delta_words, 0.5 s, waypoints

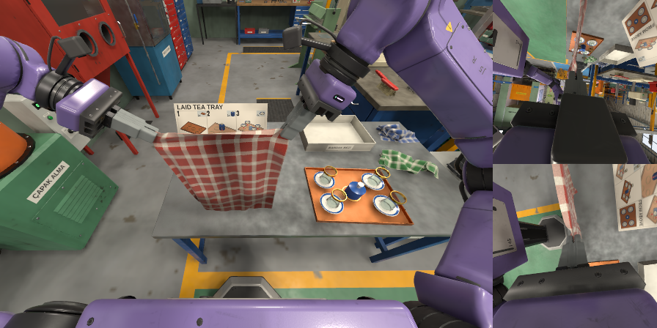R 87 218 272, -42 91 0, -1 0 100, 2. L -202 223 269, 77 63 1, -1 0 100, 2. Base. Head 0 50. Camera 1452, 0 77 64, 100 0 0

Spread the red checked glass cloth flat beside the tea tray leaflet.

R right 4 down 13 near 62 tipnear 12 close 2 L right 4 down 14 near 62 tipnear 12 cw 6 tipright 3 close 2 B500500500
